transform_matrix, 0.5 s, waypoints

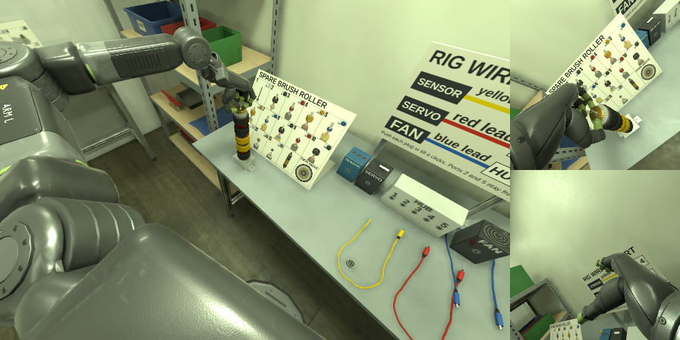R 411 -297 438, 46 89 0, 82 -42 39, 96, tips 15 -12 123, 21 106 124, 4 106 125, -13 107 122, -28 104 102. L 484 358 253, 0 0 -100, -91 42 0, 12, tips 19 -27 107, 18 -65 108, 7 -44 64, -10 -41 58, -22 -41 52. Base. Head 31 52. Camera 56 40 622, 53 32 -79, 52 -85 0
right matrix: -0.348 0.818 0.458 0.411 0.182 -0.420 0.889 -0.297 0.920 0.392 -0.002 0.438; gripper: 0.096; thumb: 0.015 -0.012 0.123; index: 0.021 0.106 0.124; middle: 0.004 0.106 0.125; ring: -0.013 0.107 0.122; little: -0.028 0.104 0.102
left matrix: -0.421 -0.907 -0.002 0.484 -0.907 0.421 0.005 0.358 -0.004 0.003 -1.000 0.253; gripper: 0.012; thumb: 0.019 -0.027 0.107; index: 0.018 -0.065 0.108; middle: 0.007 -0.044 0.064; ring: -0.010 -0.041 0.058; little: -0.022 -0.041 0.052
base: 0.000 0.000 0.000
head: 0.549 0.902

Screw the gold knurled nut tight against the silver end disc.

right matrix: -0.347 0.818 0.458 0.411 0.182 -0.421 0.889 -0.298 0.920 0.392 -0.003 0.438
left matrix: -0.976 -0.219 -0.001 0.486 -0.219 0.976 0.003 0.357 0.000 0.003 -1.000 0.251; gripper: 0.000; thumb: 0.019 -0.051 0.094; index: 0.023 -0.040 0.092; middle: 0.007 -0.045 0.063; ring: -0.011 -0.044 0.055; little: -0.022 -0.042 0.051
head: 0.552 0.901
